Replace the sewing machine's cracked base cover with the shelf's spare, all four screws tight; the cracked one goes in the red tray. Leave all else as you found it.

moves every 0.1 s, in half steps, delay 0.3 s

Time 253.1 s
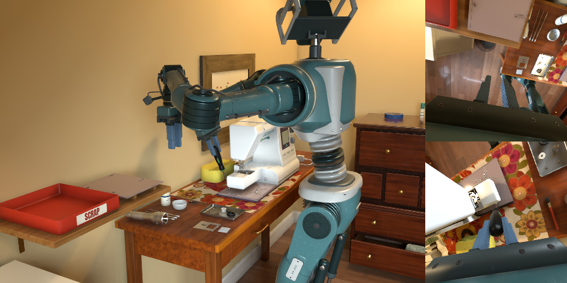C512 R500609705532595502424526440025e552533717 L468572575500600500549500587023e490534505

R498498500536604503500
R498500500536604503500
R500500498534604503500
R500500500534604501500
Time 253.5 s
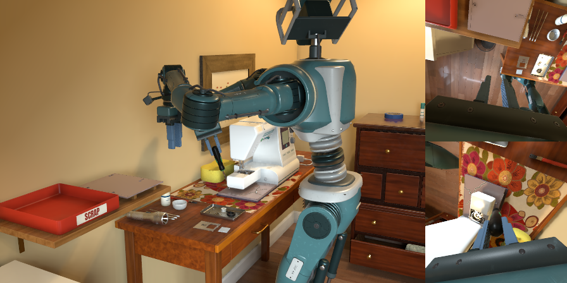C512 R499609706531595502407530519025e552532716 L468572575500600500549500587023e490534505

R500500500532598501500
R500502500520562502500
R502506500
hold
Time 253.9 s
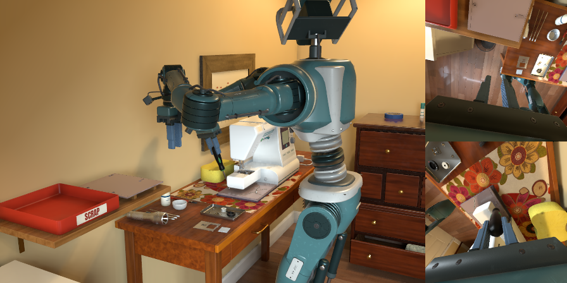C512 R499609706532595502448516584025e551530716 L468572575500600500549500587023e490534505

R500504500500500500500
hold
hold
R502504500498492500500
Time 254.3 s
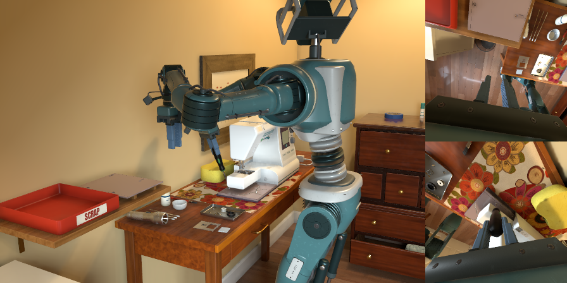C512 R500609705531595502457513589025e551530716 L468572575500600500549500587023e490534505

R500504500484456499500
R500504500472416499500
R500504500466398499500e502504502
R500504500464394499500
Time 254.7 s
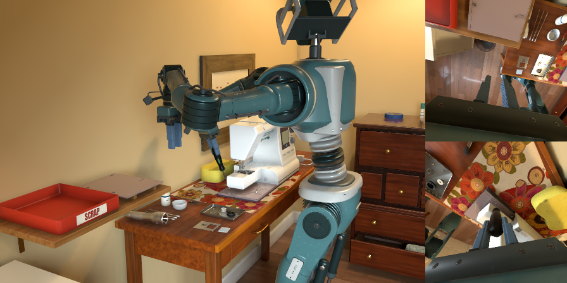C512 R499609705532595502452514586025e551530715 L468572575500600500549500587023e490534505

R500504500464394499500
R502504502464396499500
R502504502464396499500
R502504502464394499500
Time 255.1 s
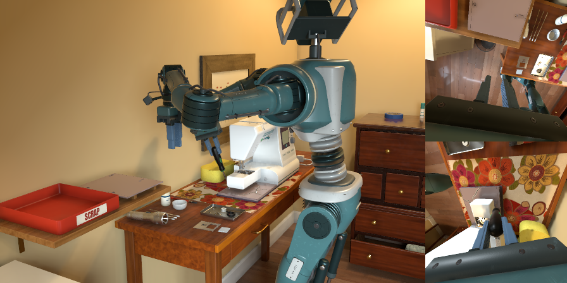C512 R499609705532595502406532515025e551532715 L468572575500600500549500587023e490534505

R500504502464394499500
R500504502464394499500
R500504502464394499500
R500504502464396501500
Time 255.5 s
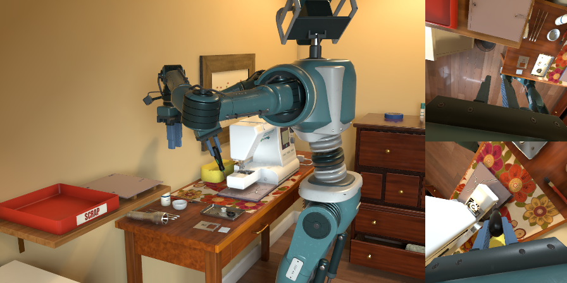C512 R500609705532595502421528446025e552534716 L468572575500600500549500587023e490534505

R500504502464396501500
R500504502464394501500
R500504502464394499500e502498502
R498504502464396499500
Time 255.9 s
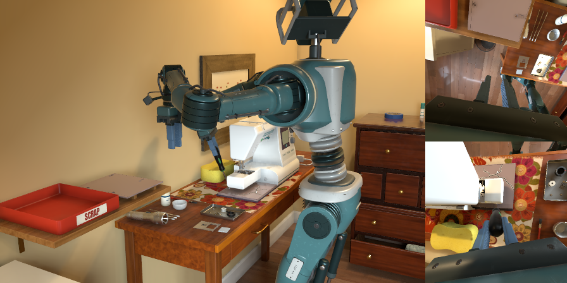C512 R500609706532595502485507401025e552535717 L468572575500600500549500587023e490534505

R498504502464396499500
R498504502464396499500
R500504502464396501500
R500504500464396501500
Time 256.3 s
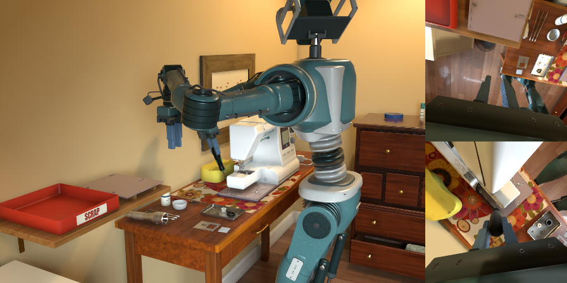C512 R499609706532595502566479428025e552536717 L468572575500600500549500587023e490533505

R498504500464396499500
R498504500464394499500
R498504500464396499500
R498504500464396499500
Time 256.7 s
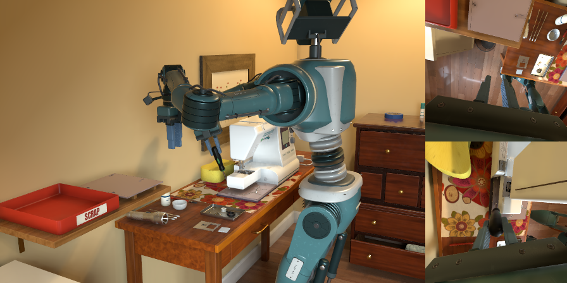C512 R499609706532595502595468502025e553537717 L468572575500600500549500587023e490533505

R498504500464396499500
R498504500464396501500
R500504500464396501500
R500504500468404501500
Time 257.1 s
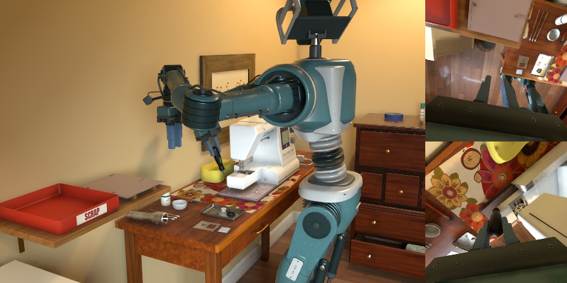C512 R499609706532595501562478576025e553539717 L468572575500600500549500587023e490533505

R498500500480440500500
R498496500494484501500
R498496500514540503500e502486502
R500496500530582503500
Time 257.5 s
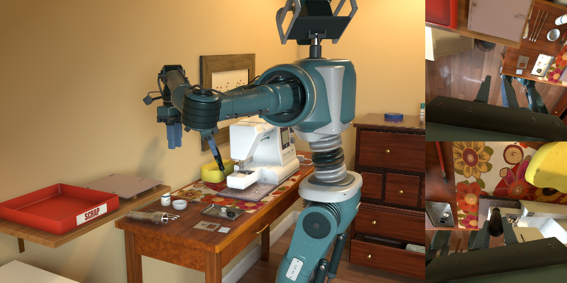C512 R499609706532595502505497600025e553539717 L468572575500600500549500587023e490533505

R500498500534600503500
R500500502534604503500
R500500502534604503500
R502498500536604501500
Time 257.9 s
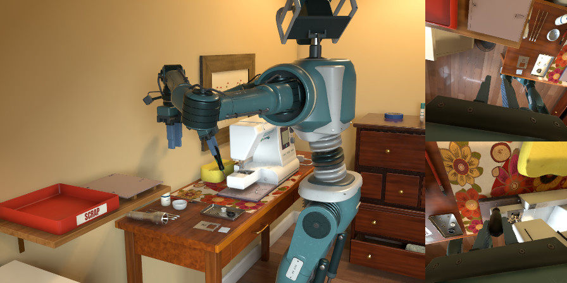C512 R499609706532595502541484590025e553538717 L468572575500600500549500587023e490533505

R502498500536604501500
R500500500534604503500
R500500500534604503500
R502498500534604501500
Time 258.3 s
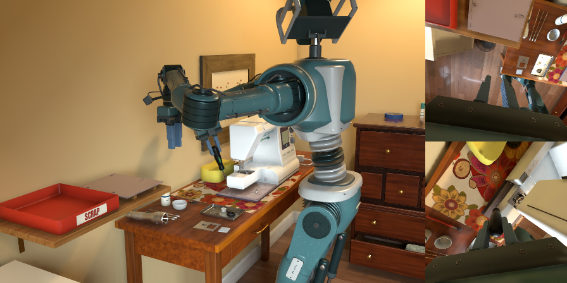C512 R499608706532595502593469518025e553537717 L468572575500600500549500587023e491533505

R502498500536604501500
R502500500536604503500e498488500
R500500498536604503500
R500498498534604503500
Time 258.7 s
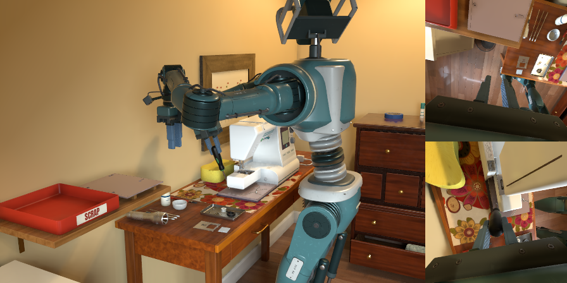C512 R500608706532595502576475440025e553536717 L468572575500600500549500587023e491533505

R500500498534604503500
R500500500536604501500
R500500500536604501500
R500500500536604503500
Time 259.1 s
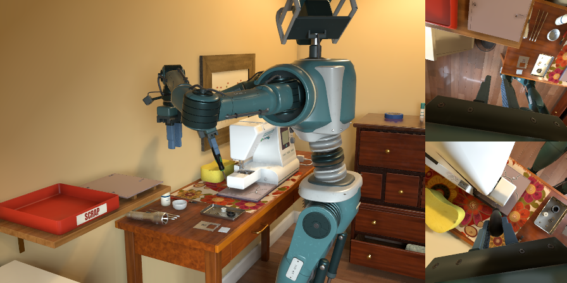C512 R500608706531595501520495402025e553535717 L468572575500600500549500587023e491533505

R500498498534604503500
R500498498534604501500
R500500500534604501500e494488497
R500502500536604501500
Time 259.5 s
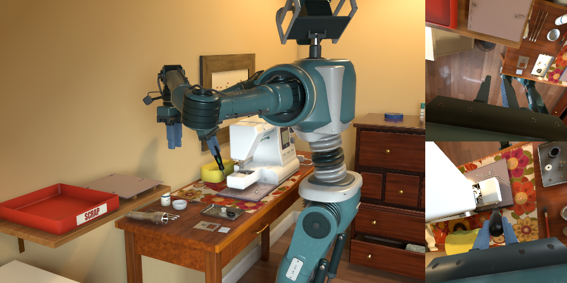C512 R500608705531595502437522425025e553534717 L468572575500600500549500587023e490533505

R500500500536604503500
R498498500536604503500
R498500500534604503500
R500500498534604501500
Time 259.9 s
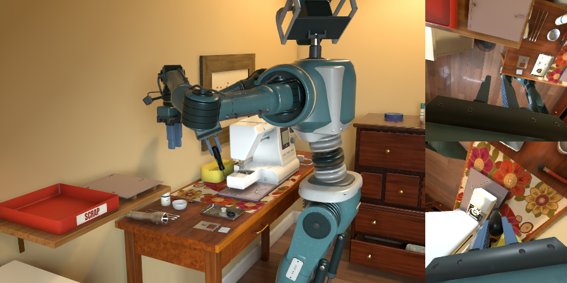C512 R500609705532595502405532499025e552532716 L468572575500600500549500587023e490534505

R500500500534604501500
R500500500534596501500
R500502500520560502500
R502506500506522501500
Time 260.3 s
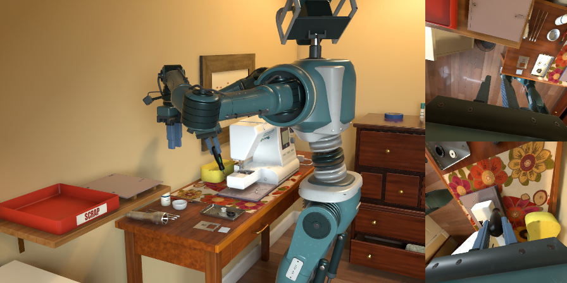C512 R499609705532595502428523565025e551531716 L468572575500600500549500587023e490534505

hold
R500504500500500500500
hold
hold
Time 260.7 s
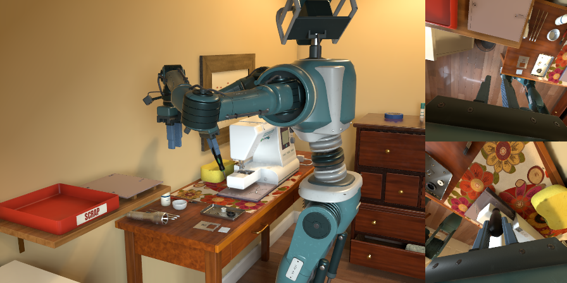C512 R500609705531595501457513589025e551530716 L468572575500600500549500587023e490534505

R500504500486456499500
R500504500470412499500
R500504500464396499500
R500504500464394499500
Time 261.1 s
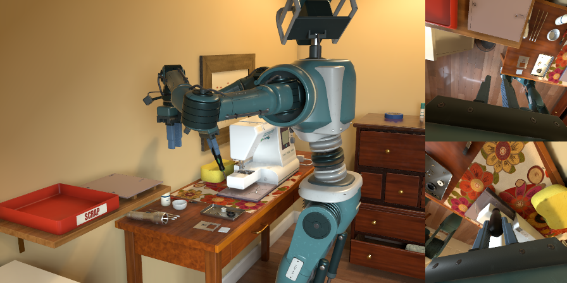C512 R499609705532595502446516583025e551530715 L468572575500600500549500587023e490534505

R500504500464394499500
R502504500464396499500e502500504
R502504502464396499500
R500504500464394499500
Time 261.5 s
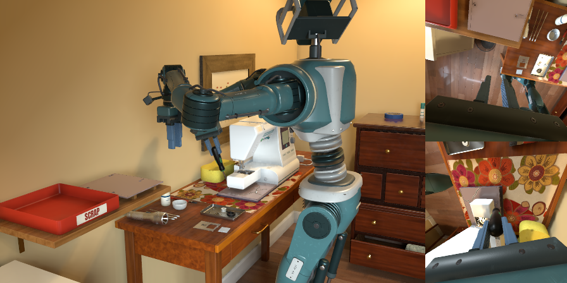C512 R499609705532595502406532515025e551533716 L468572575500600500549500587023e490534505

R500504502464394499500
R500504502464396499500
R500504502464396501500
R500504502464394501500
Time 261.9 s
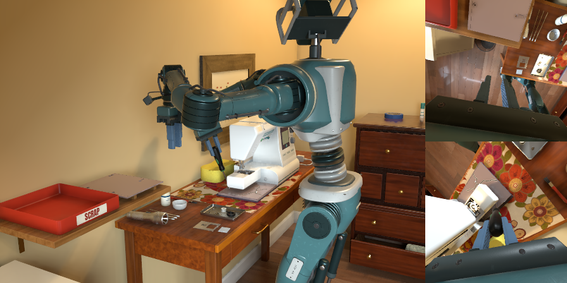C512 R500609705532595502427526437025e551533716 L468572575500600500549500587023e490534505

R500504502464394499500
R500504502464396499500
R500504502464396499500
R500504502464396499500
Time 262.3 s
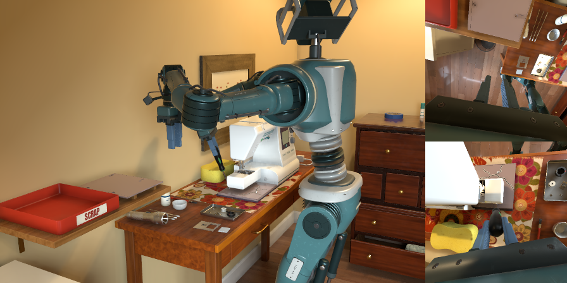C512 R500609706532595502495504400025e552535716 L468572575500600500549500587023e490534505

R500504502464396499500
R498504502464396499500
R498504502464396499500
R498504500464396499500
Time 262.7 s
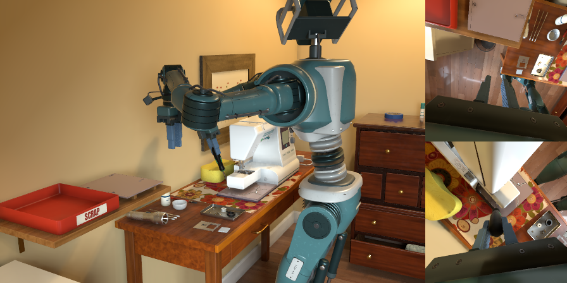C512 R500609706532595502566479428025e553536717 L468572575500600500549500587023e490534505

R500504500464396501500e504500504
R500504500464396501500
R498504500464396499500
R498504500464396499500
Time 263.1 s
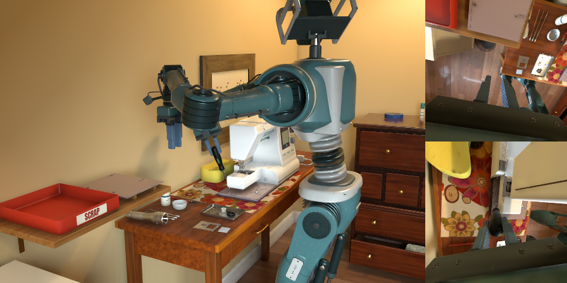C512 R499609706532595502594468492025e553538717 L468572575500600500549500587023e490534505

R498504500464396499500
R498504500464396501500
R498504500464396501500
R498504500466402501500
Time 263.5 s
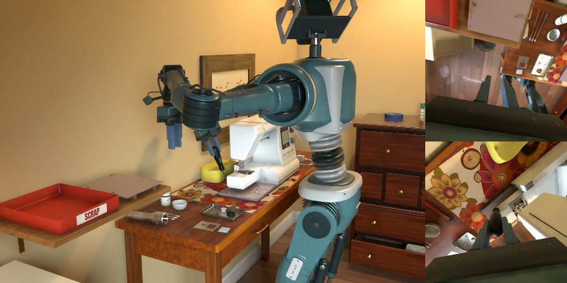C512 R499609706532595502562478575025e553538717 L468572575500600500549500587023e491533505

R498500500480438502500
R498496500496486502500
R498496500514540503500
R498496500528582503500
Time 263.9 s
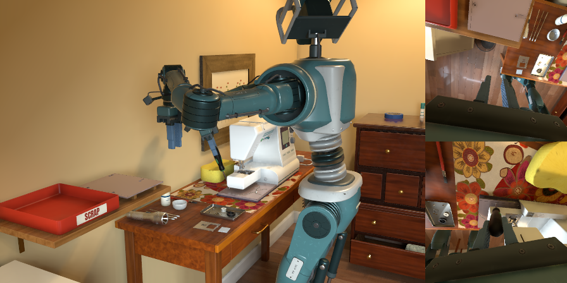C512 R499609706532595502502498600025e553539717 L468572575500600500549500587023e491533505

R500498500534600503500e502490502
R500500502534604503500
R502500502534604501500
R502500500536604501500
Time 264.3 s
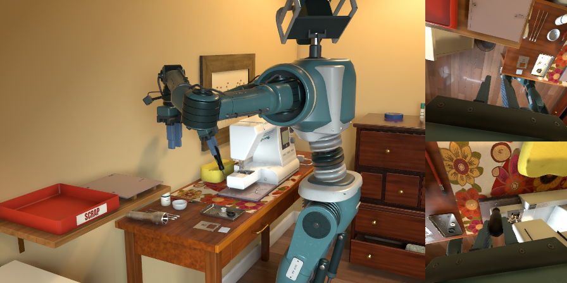C512 R499609706531595502550482585025e553538717 L468572575500600500549500587023e491533505

R502498500536604501500
R502498500536604503500
R502500500534604503500e500492502
R500500500534604503500
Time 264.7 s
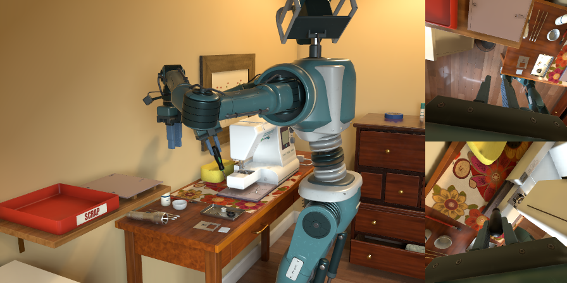C512 R499609706532595502591469529025e553537717 L468572575500600500549500587023e491533505

R500498500534604501500
R500498500536604503500
R502500498536604503500
R502500498536604503500
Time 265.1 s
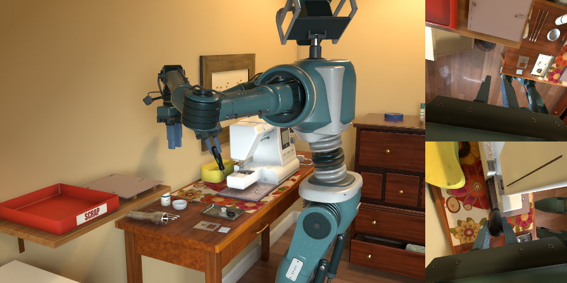C512 R499608706532595501576475440025e553536717 L468572575500600500549500587023e490534505

R500500498534604501500
R500500498534604501500e496490496
R500500500536604501500
R500498500536604503500
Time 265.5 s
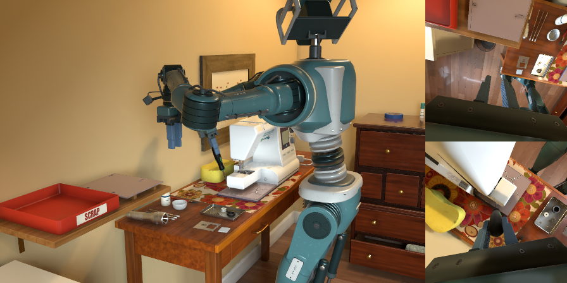C512 R500608706531595502510498401025e553535717 L468572575500600500549500587023e490534505

R500500500536604503500
R500500500534604503500
R500500498534604503500
R500500498536604501500
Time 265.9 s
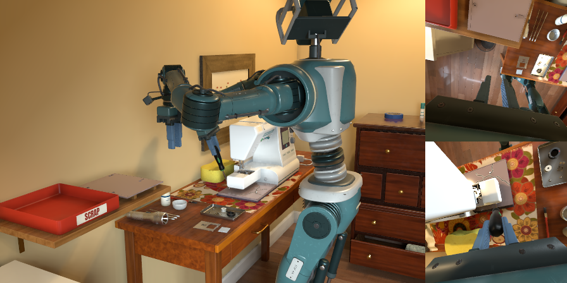C512 R500608706531595502445520419025e552534717 L468572575500600500549500587023e490534505

R498500498536604501500e493488495
R498498500534604503500
R498498500534604503500
R500500500534604501500
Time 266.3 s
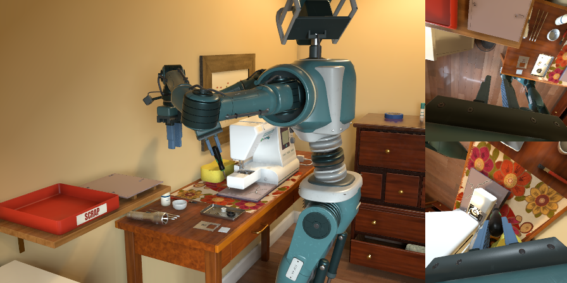C512 R500609705532595502406532488025e552533716 L468572575500600500549500587023e490534505

R498500500536604501500
R500500500534598501500
R502504500520562502500
R502506500
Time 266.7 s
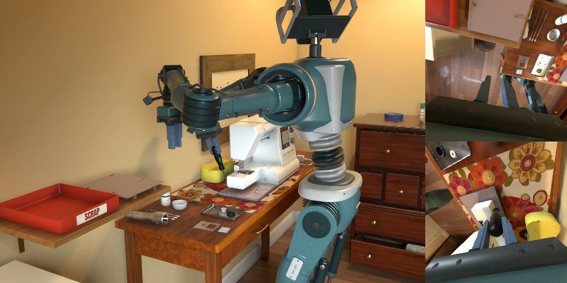C512 R499608705532595502428523565025e551531716 L468572575500600500549500587023e491533505

R502506502
R500504500500500500500
hold
hold
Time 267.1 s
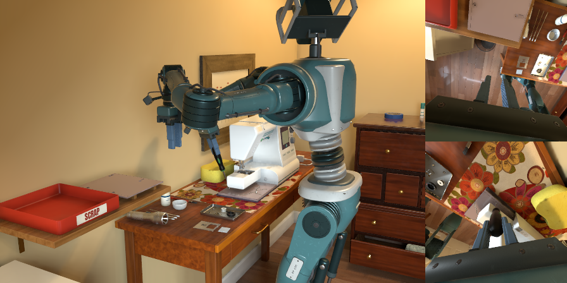C512 R500609705532595502457513589025e551530715 L468572575500600500549500587023e491533505

R500504500484456499500
R500504500470412499500
R500504500464396499500
R502504500464394499500
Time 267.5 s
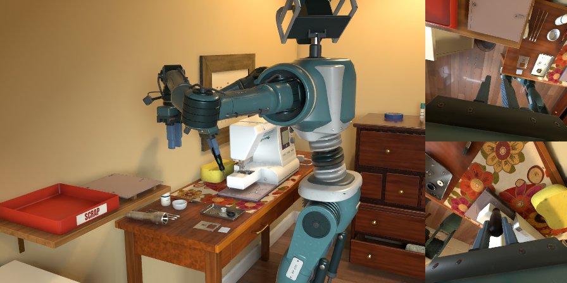C512 R499609705532595502446517583025e551530715 L468572575500600500549500587023e491533505

R502504500464394499500
R502504500464394499500
R500504502464394499500e504502504
R500504502462394499500
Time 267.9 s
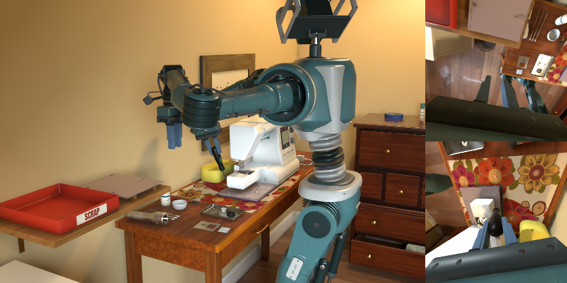C512 R499609705532595502406531516025e551532716 L468572575500600500549500587023e491533505

R500504502464394499500
R502504500464394499500
R502504502464394499500
R500504502464396499500
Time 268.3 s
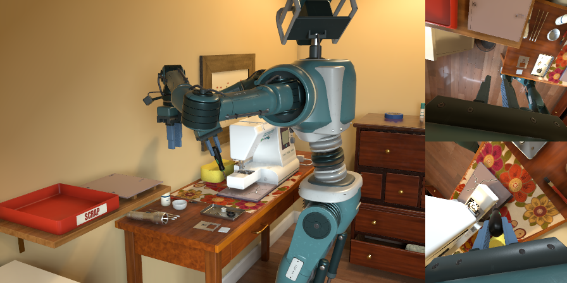C512 R500609705532595502427526437025e552533716 L468572575500600500549500587023e490534505

R500504502464396499500
R500504502464394499500
R500504502464394499500
R500504502464396499500
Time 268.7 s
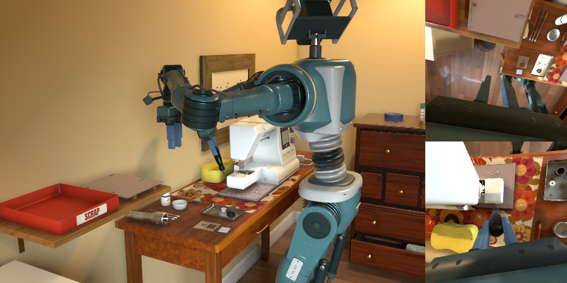C512 R500609706532595502494504400025e552535717 L468572575500600500549500587023e490534505

R500504502464396499500
R498504502464396499500
R498504502464396499500e504502502
R498504502464396499500
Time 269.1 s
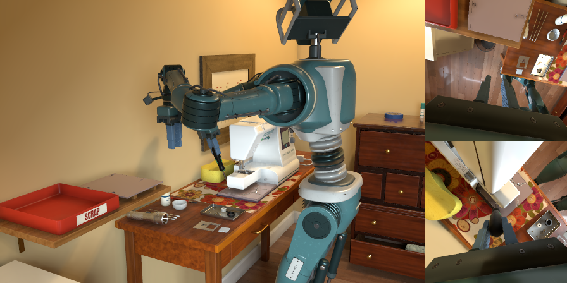C512 R500609706532595502566479428025e553536717 L468572575500600500549500587023e490534505

R498504500464396499500
R498504500464396499500
R500504500464396501500
R500504500464396501500
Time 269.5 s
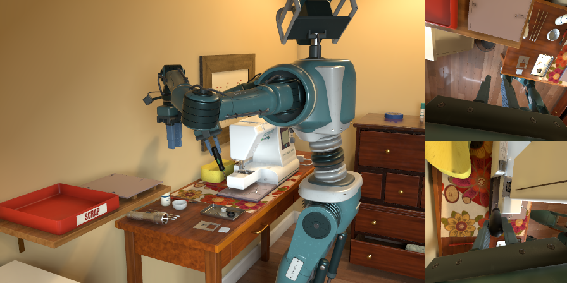C512 R499609706532595501595468502025e553537717 L468572575500600500549500587023e490533505

R498504500464394499500
R498504500464394499500
R498504500464396499500
R500504500466404501500e500496502
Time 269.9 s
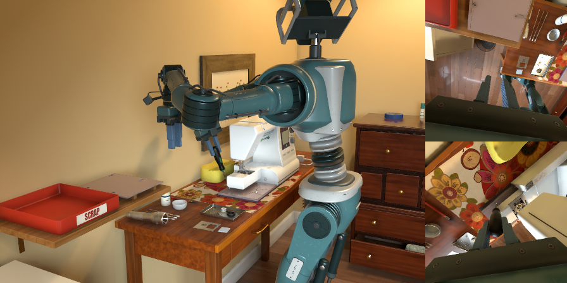C512 R499609706532595502569475568025e553538717 L468572575500600500549500587023e490533505

R500500500480440502500
R498496500496486502500
R498496500514540503500
R498496500528582501500
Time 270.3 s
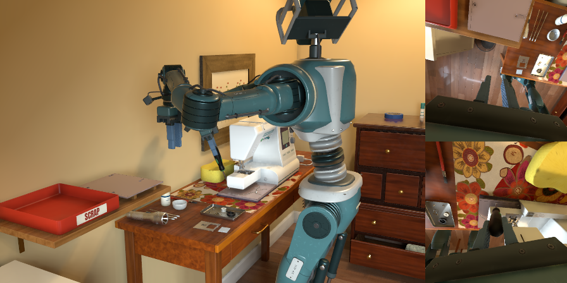C512 R499609706532595501505497600025e553538717 L468572575500600500549500587023e490533505

R500498500534600503500
R500500502534602503500
R502500502534604501500
R502500500534604501500
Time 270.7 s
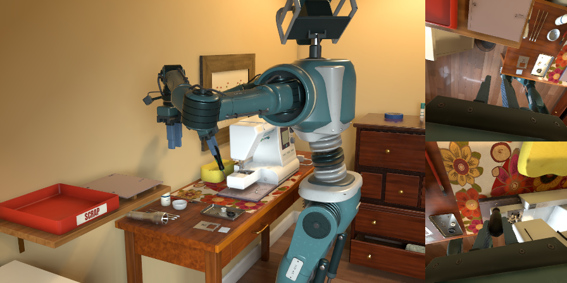C512 R499608706531595502550482585025e553537717 L468572575500600500549500587023e490533505

R502500500536604501500
R500498500536604503500
R500498500536604503500
R502498500536604503500
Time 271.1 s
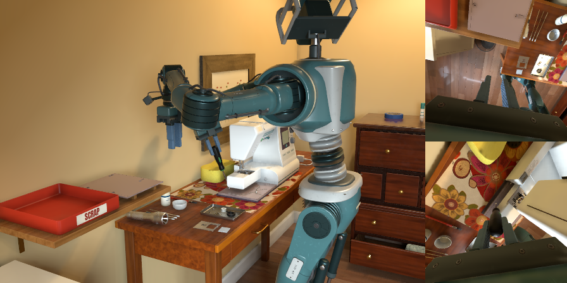C512 R499609706532595502593469519025e553537717 L468572575500600500549500587023e490533505

R502500500534604503500e498488500
R500500500534604503500
R500498500536604501500
R502500498536604501500
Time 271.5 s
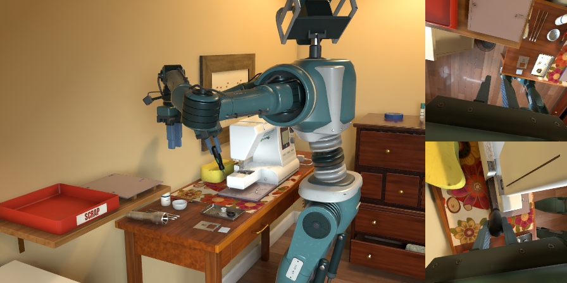C512 R500608706531595502576476440025e553536717 L468572575500600500549500587023e490533505

R500500498536604503500
R500500500536604503500
R500498500534604503500
R500498498534604503500
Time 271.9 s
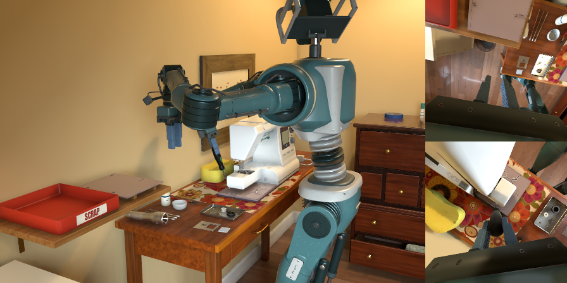C512 R500608706532595502510499401025e553534717 L468572575500600500549500587023e491533505

R500500498536604503500
R500500498536604501500e496488496
R500500498534604501500
R498500500534604501500
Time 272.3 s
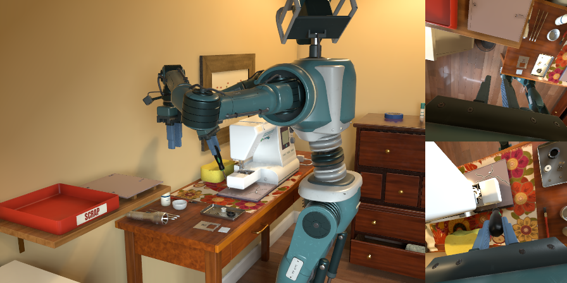C512 R500608706531595502437522426025e553533717 L468572575500600500549500587023e491533505

R498500500536604503500
R500500500536604503500
R500500500534604503500
R500500500534604501500
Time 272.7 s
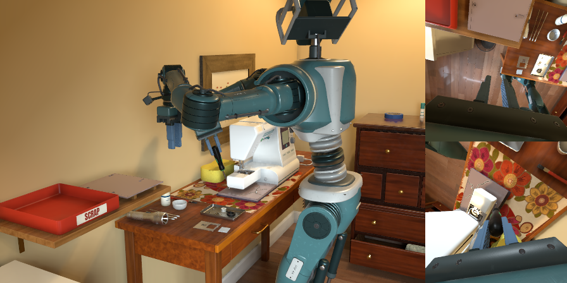C512 R499608705531595502405531499025e552532716 L468572575500600500549500587023e490534505

R498498500534604501500
R498500500534596501500
R502504500520560502500e498490498
R504506500506522501500
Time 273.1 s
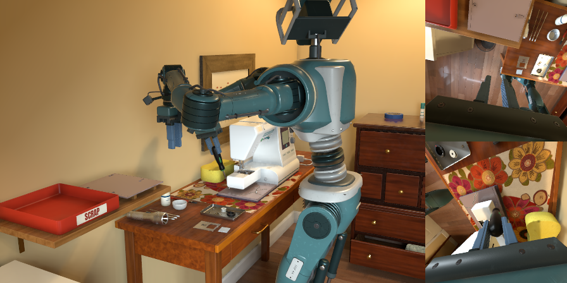C512 R499608705532595502434521573025e551530716 L468572575500600500549500587023e490534505

R502504502
hold
R500504500500500500500
hold
